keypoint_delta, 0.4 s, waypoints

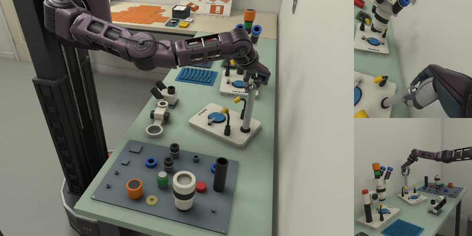R 250 461 805, 0 100 0, 88 0 48, 14, tips 14 20 105, 12 56 106, 5 37 59, -8 34 53, -18 34 48. Base. Camera 651, 0 59 81, 100 0 0

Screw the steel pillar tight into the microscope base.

R500500500505500502496500497t484504500i515496500m500500500r500500499l500500500 B500500500
